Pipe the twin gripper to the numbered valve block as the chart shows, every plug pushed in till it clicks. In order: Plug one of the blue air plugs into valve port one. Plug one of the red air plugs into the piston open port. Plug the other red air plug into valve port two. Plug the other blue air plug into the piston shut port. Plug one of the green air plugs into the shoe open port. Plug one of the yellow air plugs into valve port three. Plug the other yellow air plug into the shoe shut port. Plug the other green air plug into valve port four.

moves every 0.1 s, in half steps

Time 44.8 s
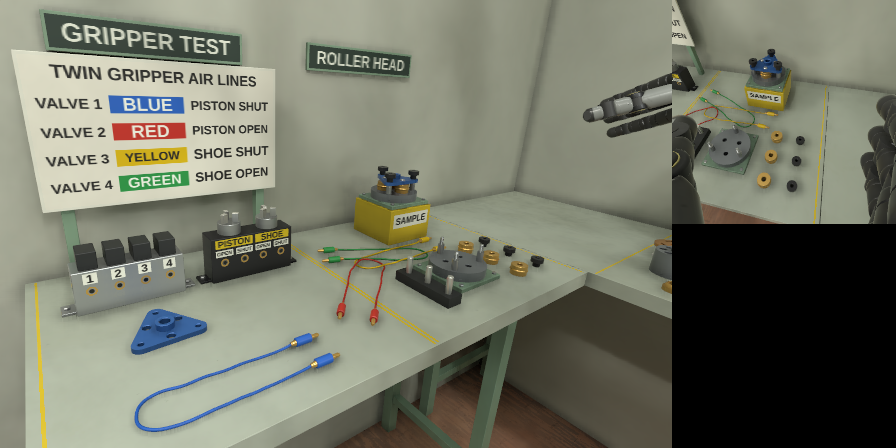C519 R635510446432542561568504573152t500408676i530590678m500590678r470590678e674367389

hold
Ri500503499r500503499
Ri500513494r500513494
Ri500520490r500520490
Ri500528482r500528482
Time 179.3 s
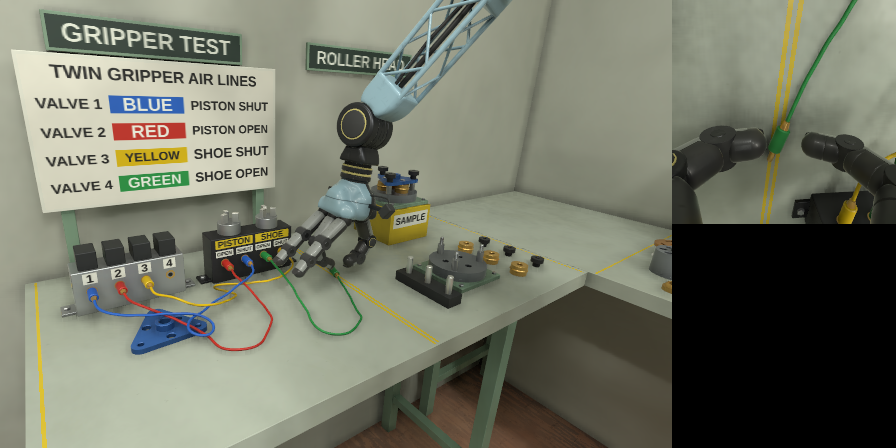C519 R511590436486598489425482436028t500473658i530624657m500525660r470625657e587436404

R500526496
R496520498
R493514501
R495508502
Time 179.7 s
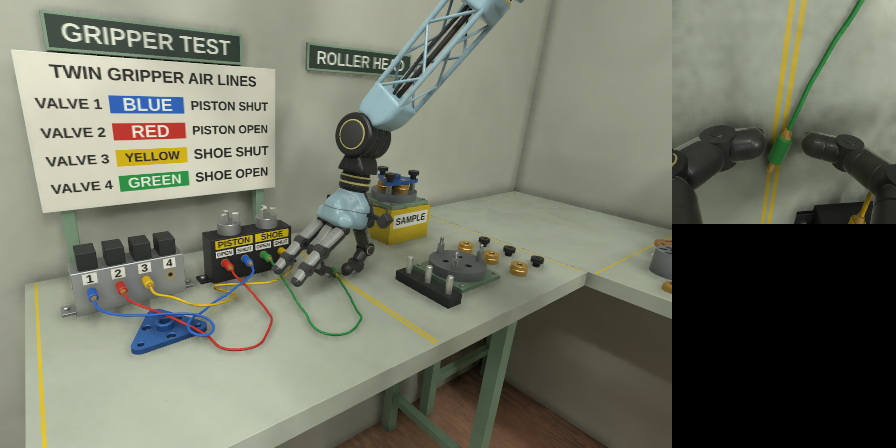C519 R510594436486598489425482436028t500473658i530624657m500525660r470625657e586439405

hold
hold
R501500498
R501496498t500501500m500499500
Rt500505500m500495500
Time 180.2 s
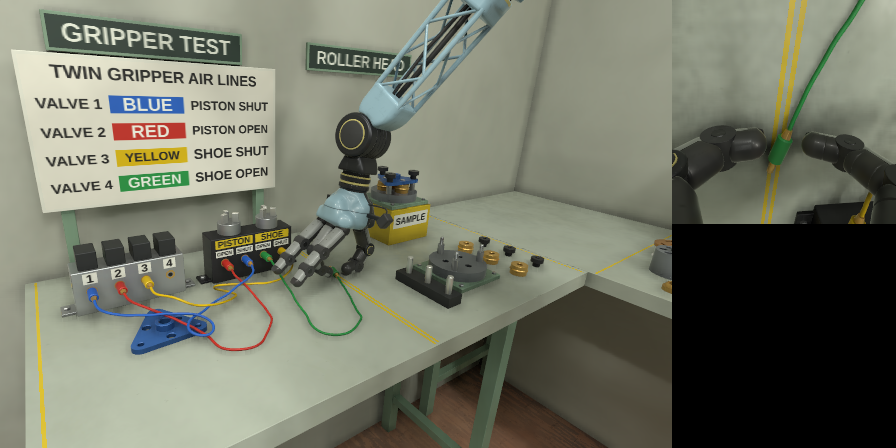C519 R510593435486598489425483436028t500474658i530624657m500525660r470625657e585439405

R499498497t500505500
Rm500495500
Rt500503500m500495500
Rm500495500
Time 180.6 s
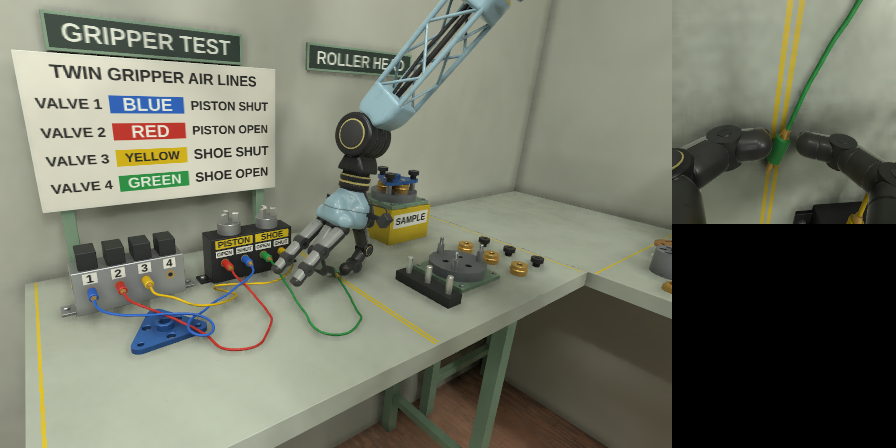C519 R510593435486598489425482436017t500478658i530624657m500519660r470625657e585439404

Rt500503500m500495500
Rt500503500m500495500
Rt500504500m500495500
Rt500504500m500495500
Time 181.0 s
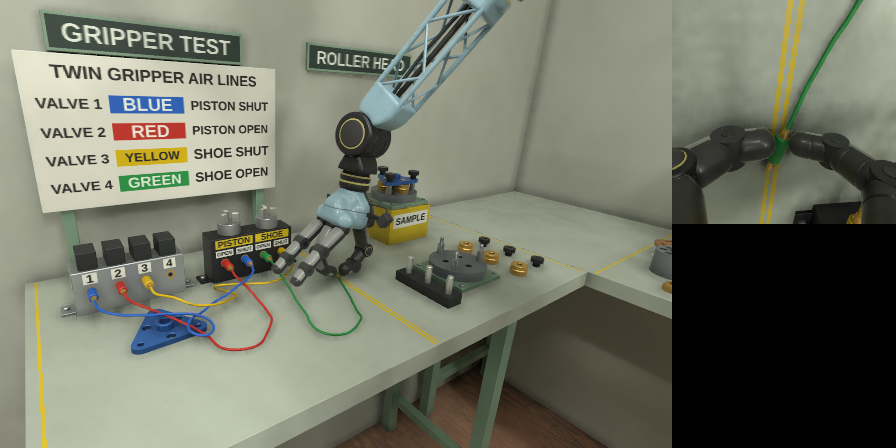C519 R510593435486598489425482436009t500481658i530624657m500513660r470625657e585439405

Rt500501500m500500501
Rt500505497i500498502m500492496r500497503
Rt500510494i500496504m500483490r500493506
Rt500514491i500493506m500477485
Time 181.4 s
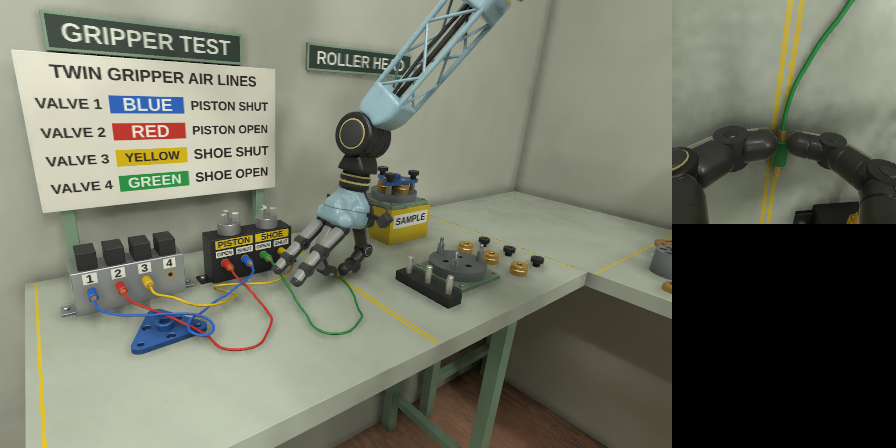C519 R510593435486598489425482436006t500483658i530623658m500512660r470623659e585439405

Ri500492506r500492506
Rt500512493i500492506m500482489r500492506
Rt500509495i500492506m500487493r500492506
R502498501t500508496i500492505m500489494r500492505
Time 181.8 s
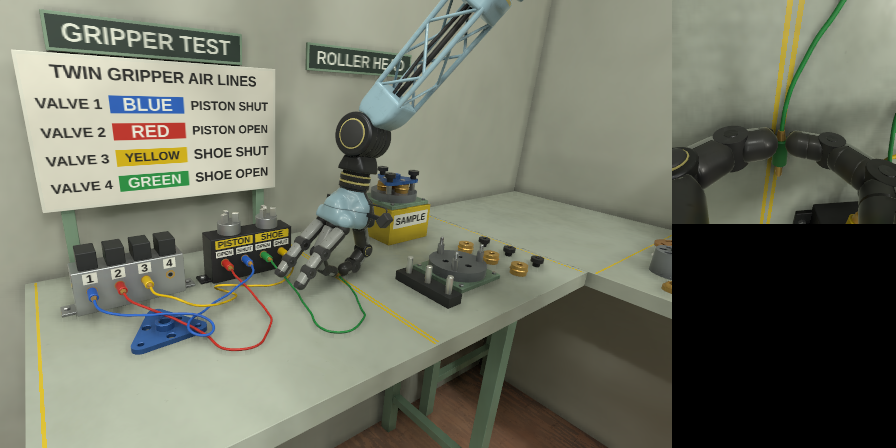C519 R510593435486598489425482436006t500482659i530614665m500512660r470614665e585439405

Ri500492505r500492505
R500494500i500492505m500488494r500492505
R501490498i500492505r500492505
R500480500i500492505r500492505
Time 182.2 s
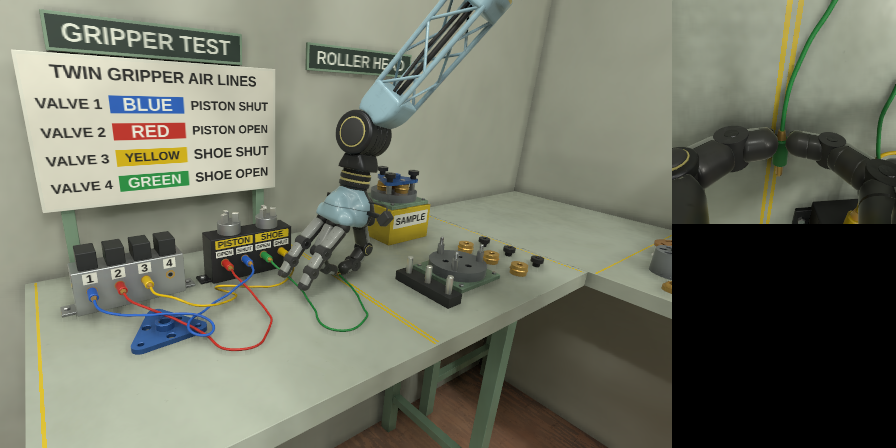C519 R510592435486598489425482436005t500483659i530604672m500512661r470607670e586438404

R500476500i500491504r500492505
R500482500r500492504
Rt500509495i500495502m500486492r500495502
Rm500487492r500496502
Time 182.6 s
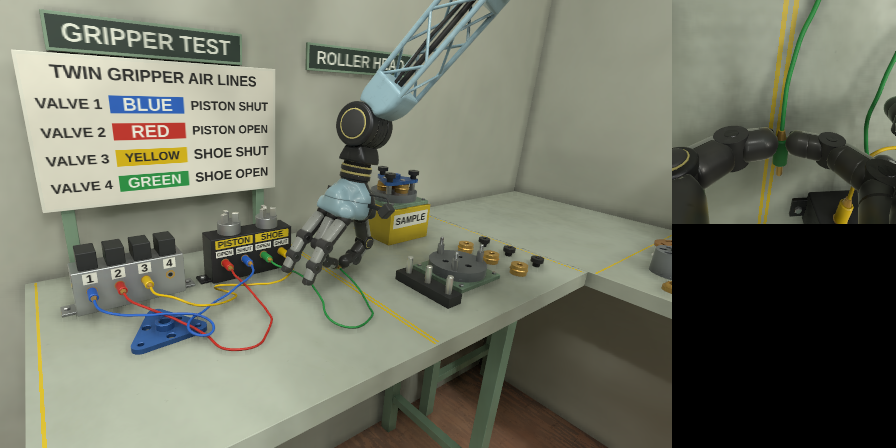C519 R510589435486598489425482436005t500483659i530595676m500512661r470599674e586435404

Rt500508495m500488493r500496502
R498496499r500495502
R493480496r500496501
R485464490
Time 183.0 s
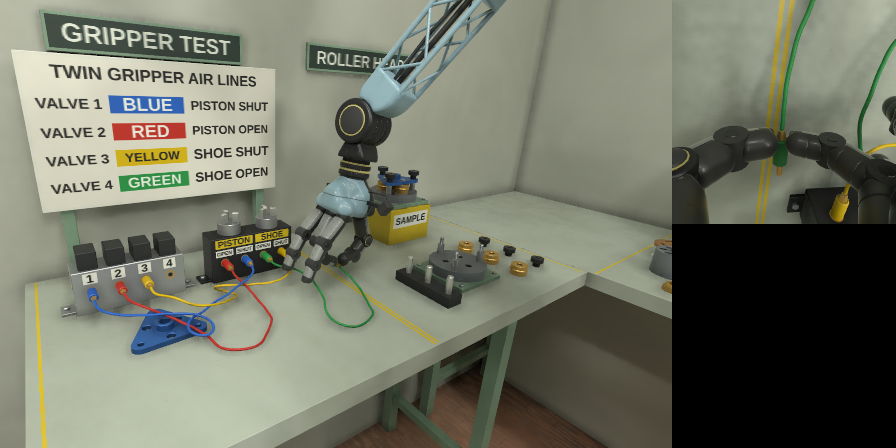C519 R509586435486598489425482436005t500483659i530594676m500512661r470595676e586434404

R462460473496500503500t500509495m500487492
R440468455495500506500t500508495m500488493e486490493
R423480444494500508500e474502493
R418488441494500508500e468508492
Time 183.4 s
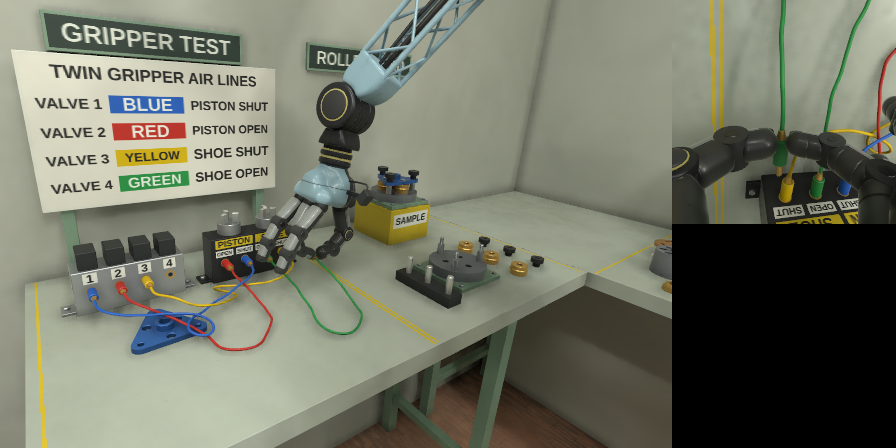C519 R496580425482597486426477436005t500483659i530594676m500512661r470595676e583431402

R414494440494500508500e462514491
R414498440494500508500e462518491
R414498440494500508500
R415498438494500508500
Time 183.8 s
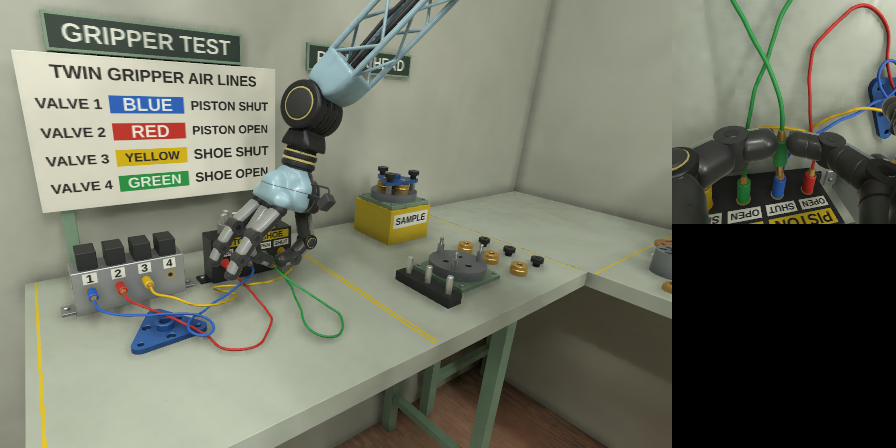C519 R478580413477596481428471438005t500483659i530594676m500512661r470595676e574434399

R415500438494500508500
R416500440494500511500
R414502440494500511500
R417508443494500508500t500509495m500487492
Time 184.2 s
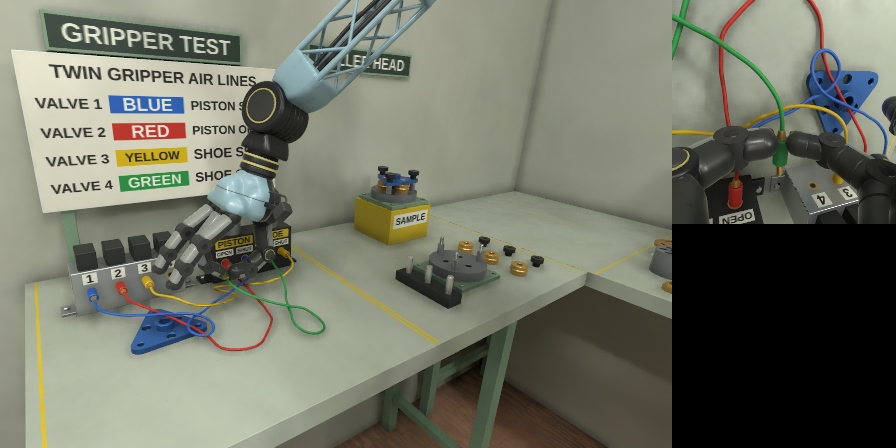C519 R460580400472593477430464439005t500483659i530594676m500512661r470595676e565438397

R417518459494500508500t500508495m500488493r500500501
R423524483
R445524510498500504500t500509495m500487492
R463518524t500510494m500484491r500499500
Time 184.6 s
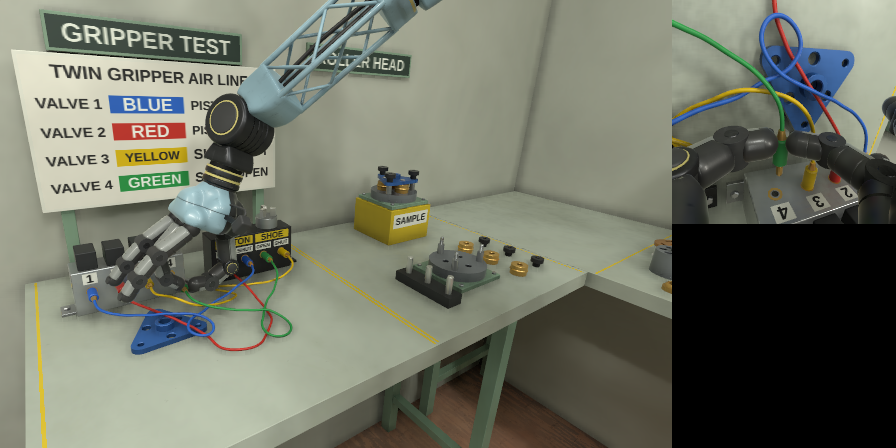C519 R446585398469592475431460440005t500483659i530594676m500512661r470595677e556449394

R483510520t500511493m500482489
Rt500508495i500499501m500487493r500499500
R500500500m500488493
hold
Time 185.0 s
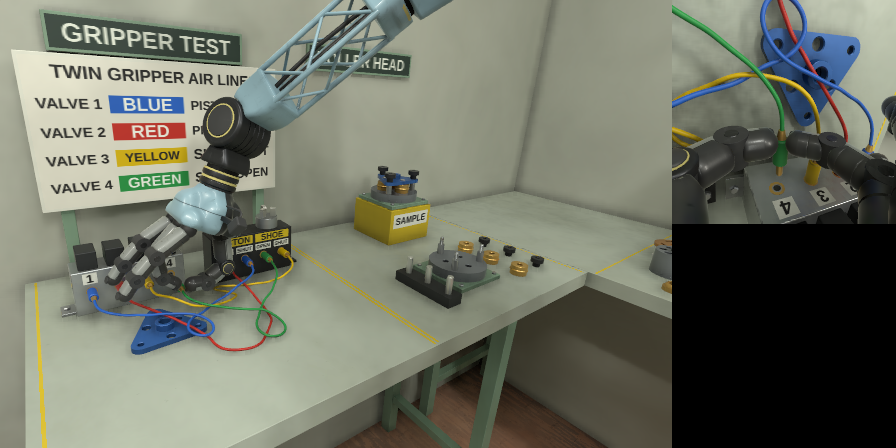C519 R445585400469592475431460440005t500483659i530594677m500512661r470594677e555452393

Ri500500499
hold
R498498504499500502500
R494496511
R492496516501500503500
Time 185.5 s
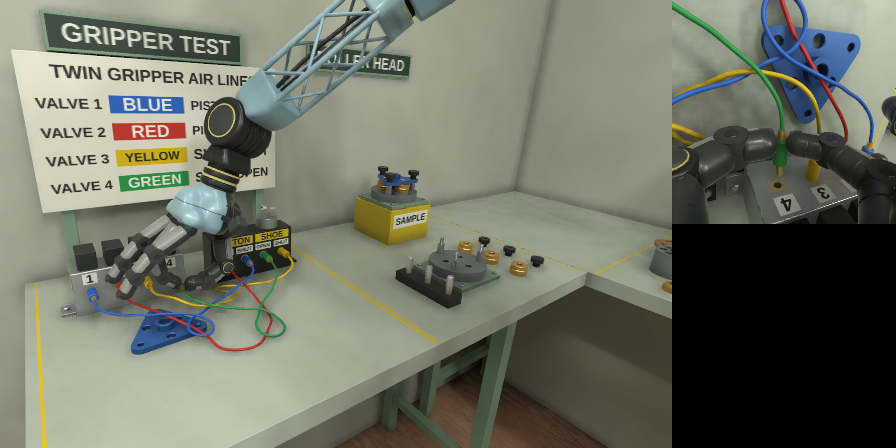C519 R444585401468591474431459440005t500483659i530594676m500512661r470594677e555453394

R493496514
R493498510
R494500508
R493504505
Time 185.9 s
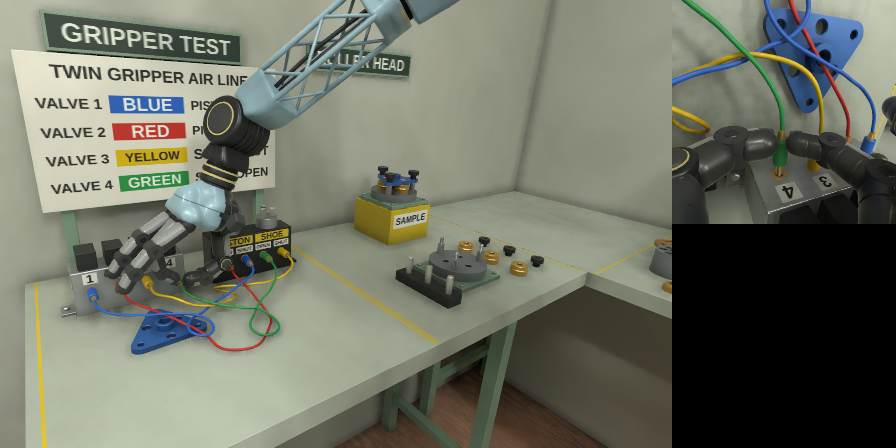C519 R443585403467591475432459440005t500483659i530594676m500512661r470594677e555454394

R494504503
R496504503
R496502503
R495500504
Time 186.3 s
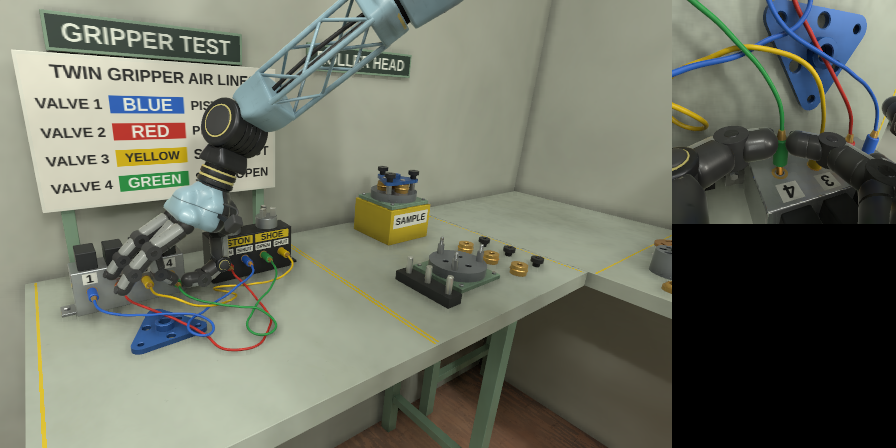C519 R442586404467591475432459440005t500483659i530594676m500512661r470594677e554456393

R495498506t500509495i500501500m500487492r500501500
R492496507t500510494m500484491
R492496507t500511493m500482489
Rt500513492m500480487
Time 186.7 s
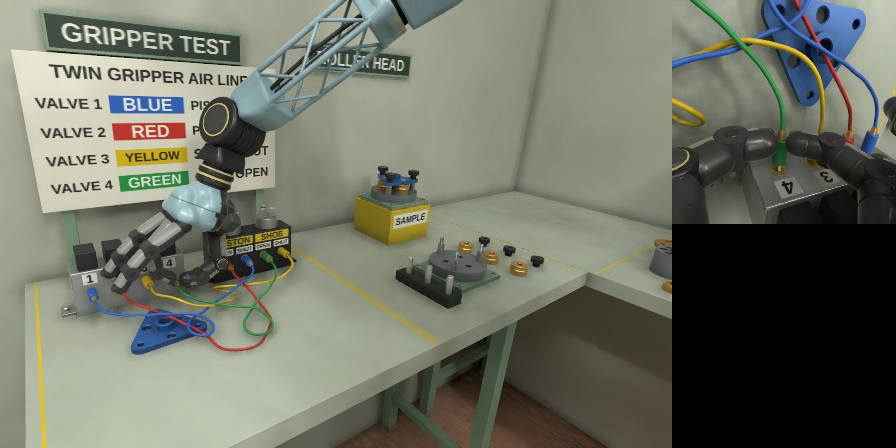C519 R441585405467591475432459440005t500483659i530595676m500511661r470595676e553456393

R495498504t500514491m500479486
Rt500516490m500477484
hold
hold
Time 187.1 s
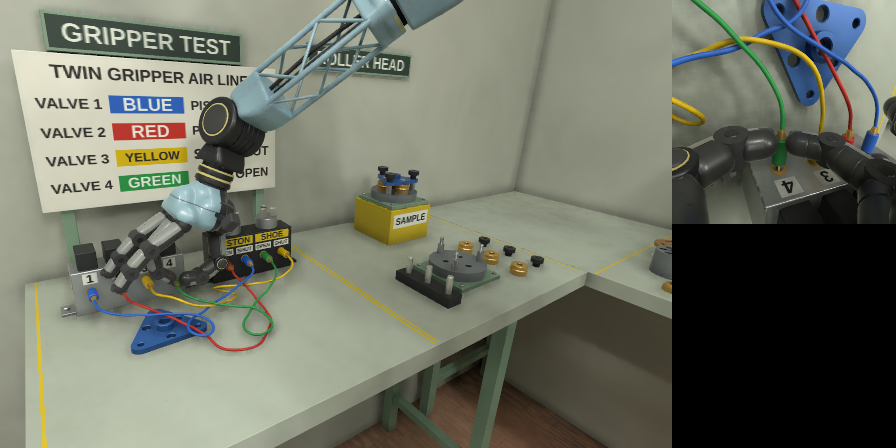C519 R441585405468591475431459440005t500483659i530595676m500511661r470595676e553457393

R497498501500498500500t500508495m500487493
Rt500500499m500499500
R498498499t500499500m500501500
Rt500499500
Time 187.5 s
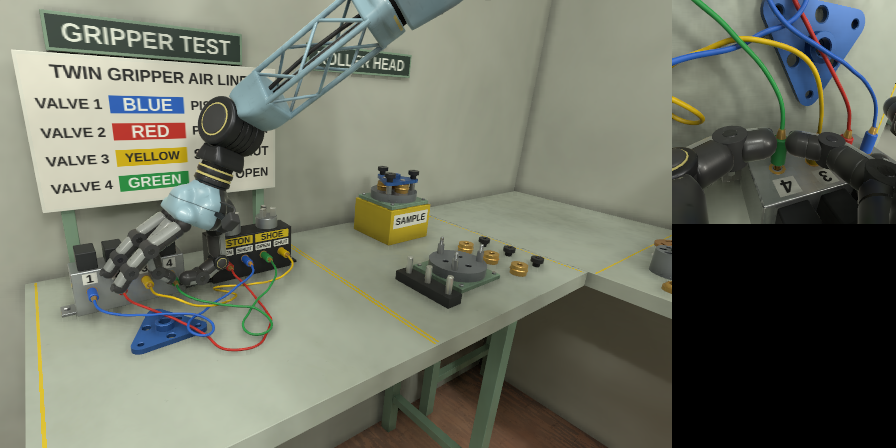C519 R440585404468591474432459439006t500482659i530595676m500511661r470595676e553457393

R500500500t500499500m500502500
R500502500502500501500t500498500m500502500
R504502497505502503500t500494500i500502499m500506500r500502499
R506502492511502506500t500495499i500514493m500506499r500515492
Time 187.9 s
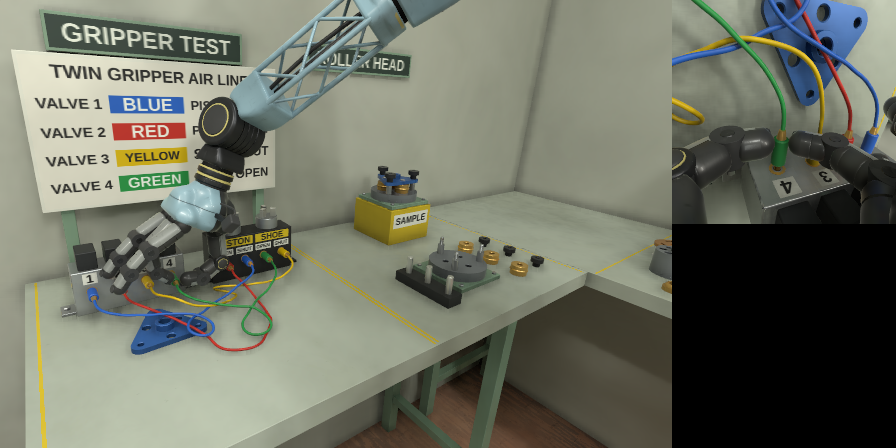C519 R441586404466591477432460439013t500479659i530596675m500515661r470596676e553456393

R506504489514504507500t500498499i500520489r500522487
R503506490515504510500t500501499i500517490r500522486
R500512491513502509500i500515489r500514490
R499510493513502509500t500502500i500512491r500509492
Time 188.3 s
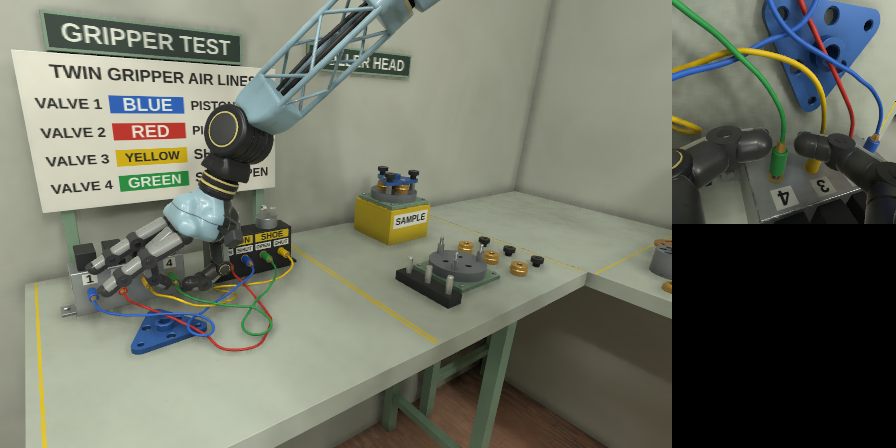C519 R441587403460591487433461436017t500478658i530617663m500519660r470620662e553449392

R499506497i500509493r500506495
hold
Ri500501499
R500500500i500502498
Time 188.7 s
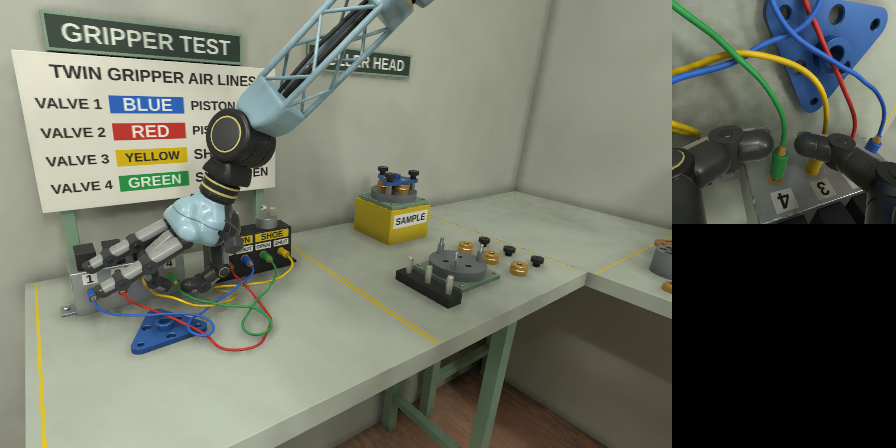C519 R441588403459590489434462436016t500479658i530622659m500519660r470625657e552447391

hold
R499500497
R498502499501500498500t500502500i500502498m500498500
Rt500505500m500495500
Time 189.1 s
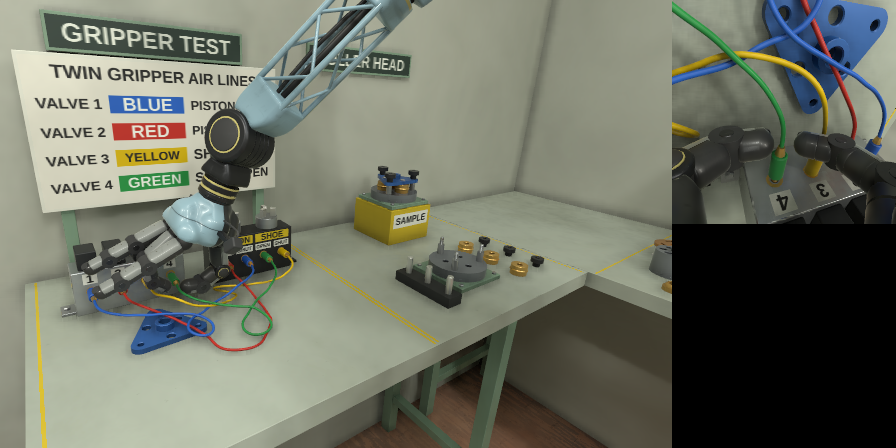C519 R441588402459591490433463435014t500480658i530622659m500518660r470625657e552447391

hold
Rt500504500m500495500
Rt500499500i500503497m500495500
Rm500495500
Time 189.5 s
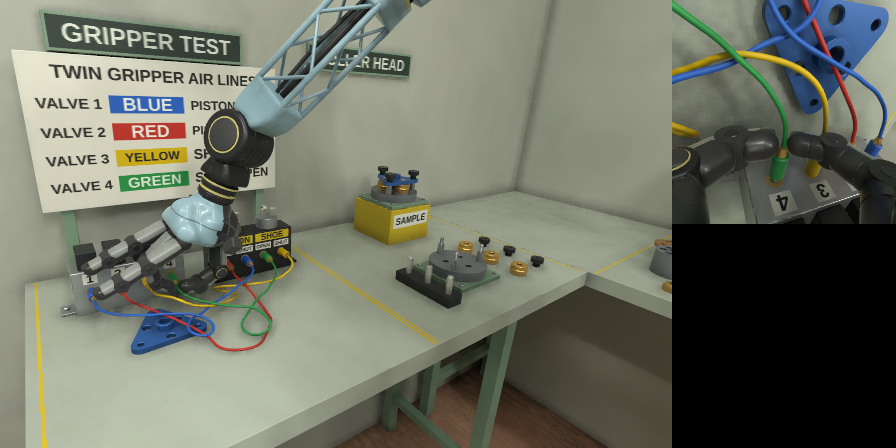C519 R441588402459591490433463435005t500483658i530621660m500512660r470625657e552447391

Rm500495500
Rm500495500
Rm500495500
Rt500503499m500497498
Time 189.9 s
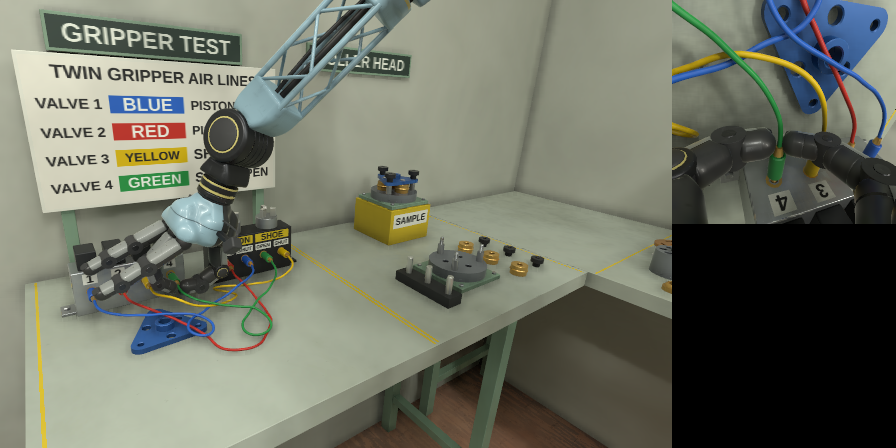C519 R441588402459591490433463435003t500481658i530621660m500508661r470625657e551447391

Rt500507498i500501499m500493496r500497503
Rt500508497i500495504m500492495r500492507
Ri500492506r500491508
R500498500i500492506m500491495r500491507
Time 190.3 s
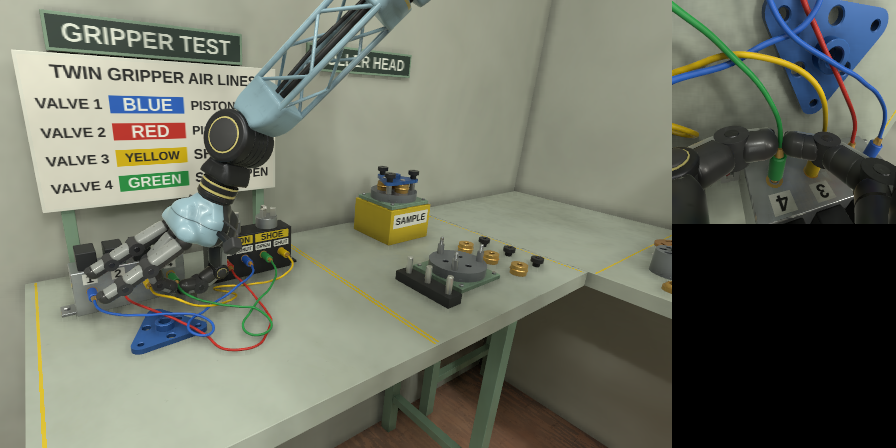C519 R441588402459591490433463436001t500483658i530612667m500508660r470617664e552447391

Rt500506497i500495503r500491507
R500496500i500499501r500493505
R499494502t500507497r500493505
R497494505i500502498m500490494r500496502
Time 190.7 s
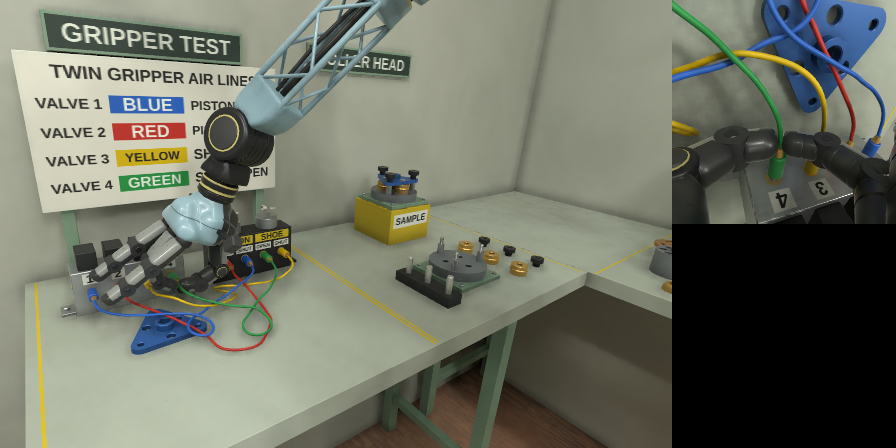C519 R441587402459591490433463436001t500483658i530607671m500508660r470609670e552447391

R496498507t500508496m500488493r500498501
R493500510t500509495m500487492r500499500
R492498511t500510495m500485491r500496502
R491498513t500511494m500484490r500495503
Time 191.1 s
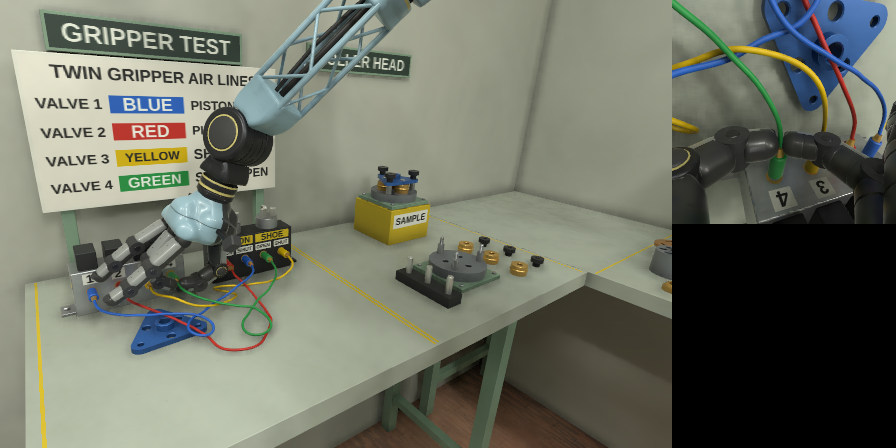C519 R440587403460591489433463436000t500484658i530602674m500508660r470605672e552447391

R490498515m500483490r500494503
R486496518r500495502
R486496518
Rr500496502
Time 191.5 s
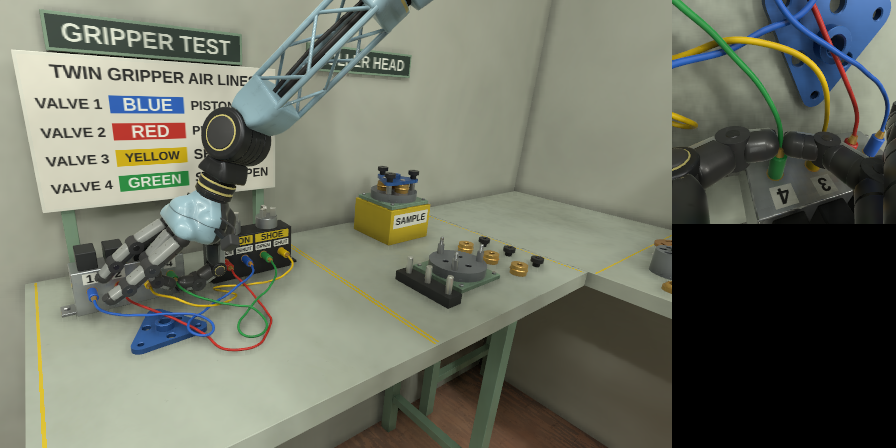C519 R439588404460591489433463436000t500484658i530602674m500507660r470599674e551449391

Rr500496502
R495496509
R498496504
R503496499
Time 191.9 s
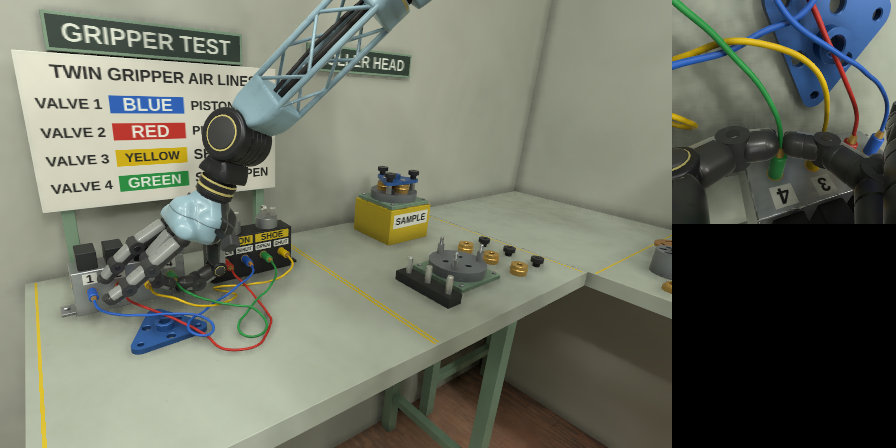C519 R440588404459591490433463436000t500484658i530602674m500507660r470595676e551448391

R505496496
R505498496
R505498496t500511494m500483489r500499500
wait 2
R503498499i500506497r500501500
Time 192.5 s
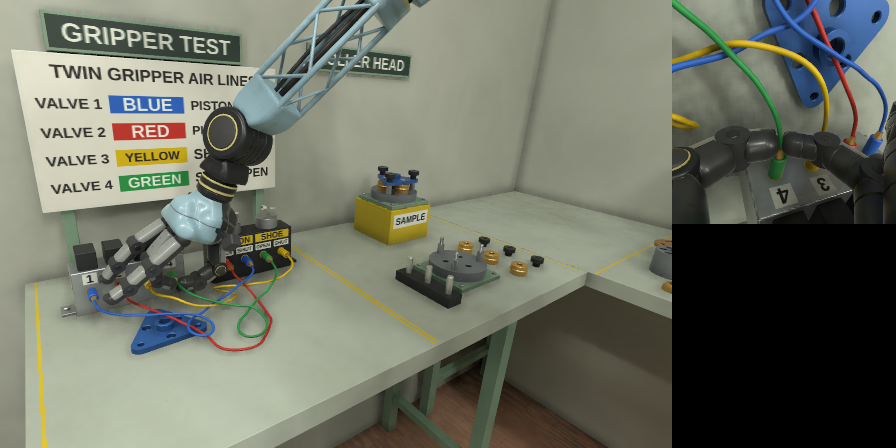C519 R440587403459591490433463436000t500484658i530602674m500507660r470594676e552447391

R500498500t500506496i500509494m500490493r500508496
Rt500498499i500515490m500504498r500517491
Rt500491501i500518486m500514500r500522487
R504498497t500491501m500516500r500520487
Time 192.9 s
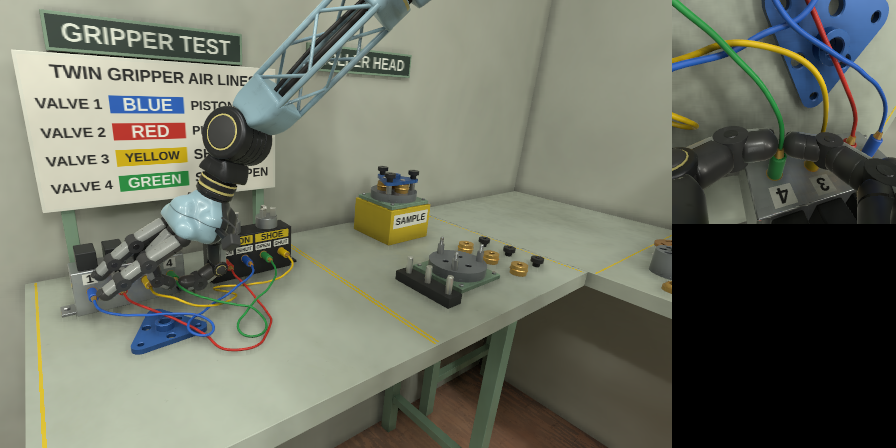C519 R440587403459591489433463436006t500482658i530615665m500511659r470609669e552448391

R506496497t500501500i500509492m500505501r500515489
R516488490t500501500m500501501r500509493
R527474483t500499499m500501500
R538452475503502499500t500494500m500506500
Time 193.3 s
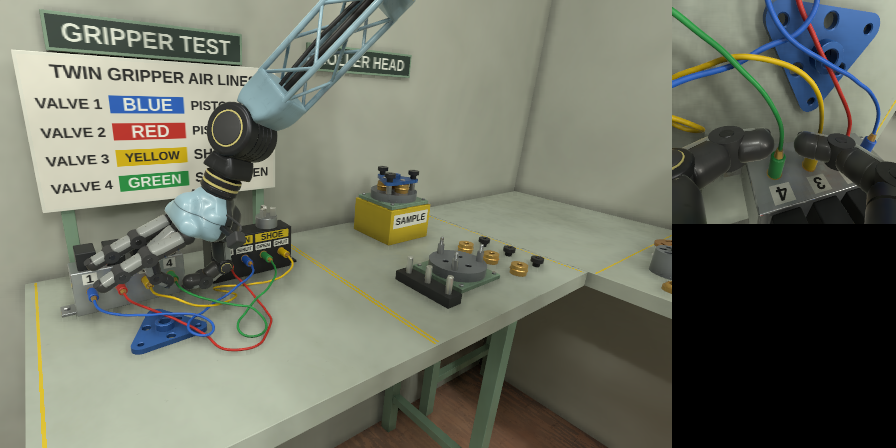C519 R443585402459591490433463436016t500479658i530624657m500519660r470624658e553443391

R543438470507504499500t500490501m500509500
R537438468512506499500t500488501m500511500e493392458
R534448466517506498500t500488501m500512501e468390431
R532454469520508497500t500488506m500512506
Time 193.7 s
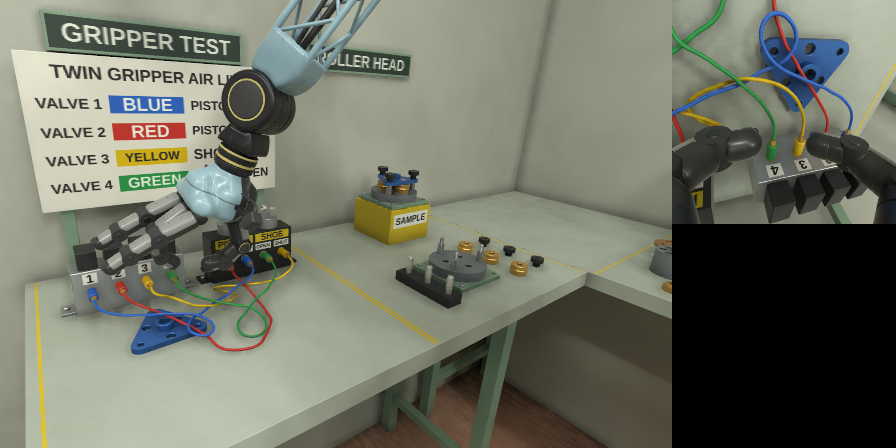C519 R451573395459591499431468435039t500468658i530624657m500530660r470625657e552421382

R528454472519508499500t500488511m500509510
R526458475517508498500t500489514m500512515
R526462480517508498500t500490513m500506511
R523464478517508498500t500494508m500507508
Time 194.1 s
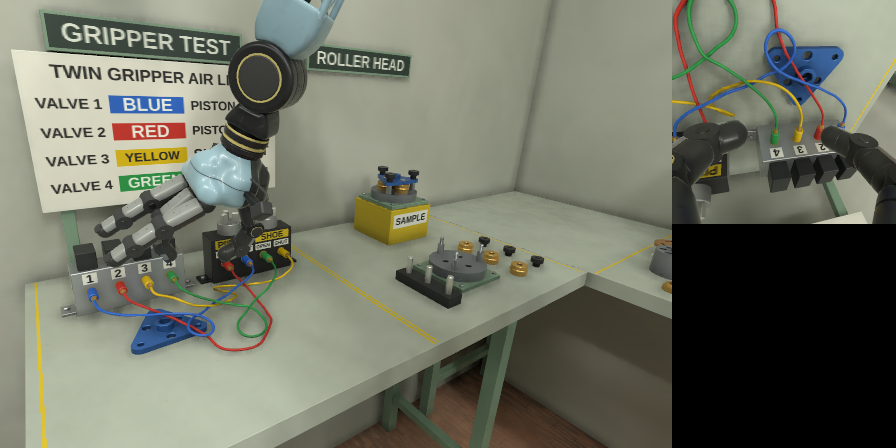C519 R457564390459591512427476436067t500454672i530624657m500545675r470625657e541403361

R521464477517506498500m500503503
R523462478515506497500
R524462479516506495500e460460382
R524464476518506496500e461466380
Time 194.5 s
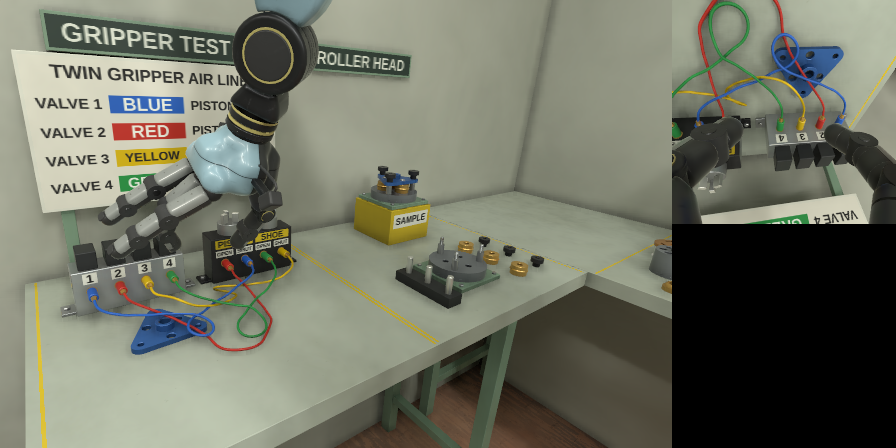C519 R462556386461589523424483437074t500450676i530624657m500548678r470625657e532392339

R522464475517506498500t500499499e465472380
R524462476517506498500t500499500e470474381
R524462476518506496500e474480381
R525460474520506497500e480482379
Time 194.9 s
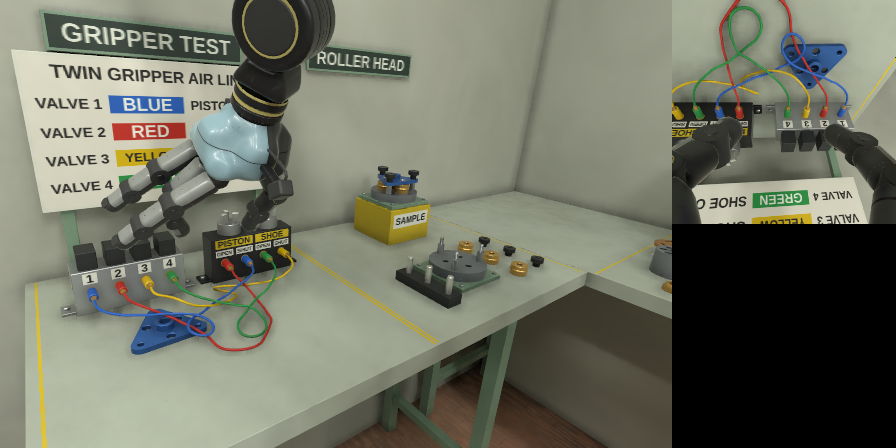C519 R467548381463586535422491439075t500450676i530624657m500548678r470625657e527386316

R525462474520506497500e481490380
R524464476518506496500
R515472483513504496500
R507488490508502497500
